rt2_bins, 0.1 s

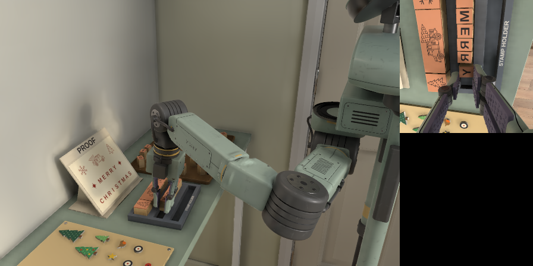R 607 217 48, 10 1 -100, -98 -16 -10, 21. Base. Camera 170 936 633, 38 -82 -42, -91 -42 0

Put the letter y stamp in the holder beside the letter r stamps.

0 129 128 127 128 134 128 255 128 128 128
